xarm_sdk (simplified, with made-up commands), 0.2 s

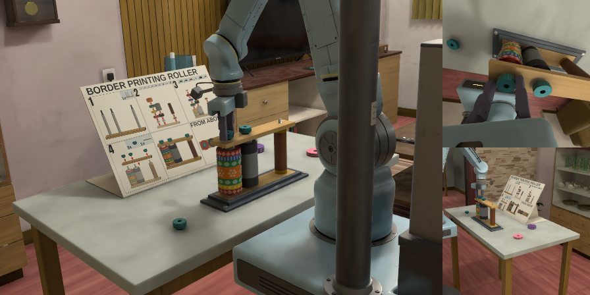R 407 -8 173, 0 0 -100, 43 -90 0, 36. Base. Camera -436 779 489, 71 -64 -30, -68 -73 -5
arm.set_servo_cartesian([407.1, -8.3, 173.4, 179.9, 0.0, 25.4])
arm.set_gripper_position(422)
base.move(0.0, 0.0, 0.0)

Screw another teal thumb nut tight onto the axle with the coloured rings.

arm.set_servo_cartesian([412.9, -3.9, 172.4, 179.9, 0.0, 51.9])
base.move(0.0, 0.1, 0.0)
